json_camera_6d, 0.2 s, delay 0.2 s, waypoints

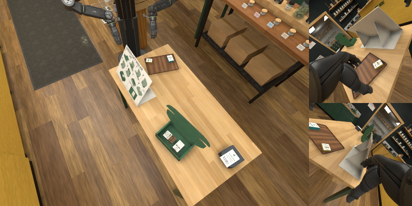R -314 -555 1401, 5 55 83, 45 73 -51, 81, tips 12 -11 103, 18 88 105, 3 90 106, -10 90 102, -24 88 86. L -24 -621 1441, -1 56 83, -6 -83 56, 68, tips 13 1 104, 18 -79 105, 3 -80 105, -11 -80 102, -23 -80 90. Base. Camera 1219, 1 -44 -90
{"right": {"position": [-0.314, -0.555, 1.401], "rotation": [0.890, -0.403, 0.216, 0.455, 0.732, -0.507], "gripper": 0.081, "thumb": [0.012, -0.011, 0.103], "index": [0.018, 0.088, 0.105], "middle": [0.003, 0.090, 0.106], "ring": [-0.010, 0.090, 0.102], "little": [-0.024, 0.088, 0.086]}, "left": {"position": [-0.024, -0.621, 1.441], "rotation": [-0.998, 0.042, -0.040, -0.057, -0.825, 0.562], "gripper": 0.068, "thumb": [0.013, 0.001, 0.104], "index": [0.018, -0.079, 0.105], "middle": [0.003, -0.080, 0.105], "ring": [-0.011, -0.080, 0.102], "little": [-0.023, -0.080, 0.090]}, "base": [0.000, 0.000, 0.000]}

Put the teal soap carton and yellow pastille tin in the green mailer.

{"right": {"position": [-0.315, -0.554, 1.401], "rotation": [0.889, -0.404, 0.217, 0.456, 0.733, -0.504], "gripper": 0.081, "thumb": [0.012, -0.012, 0.103], "index": [0.018, 0.089, 0.104], "middle": [0.003, 0.089, 0.106], "ring": [-0.010, 0.090, 0.102], "little": [-0.024, 0.088, 0.086]}, "left": {"position": [-0.025, -0.621, 1.441], "rotation": [-0.998, 0.042, -0.039, -0.057, -0.825, 0.562], "gripper": 0.068, "thumb": [0.013, 0.001, 0.104], "index": [0.018, -0.079, 0.105], "middle": [0.003, -0.080, 0.105], "ring": [-0.011, -0.081, 0.103], "little": [-0.023, -0.081, 0.090]}, "base": [0.002, 0.082, -0.075]}
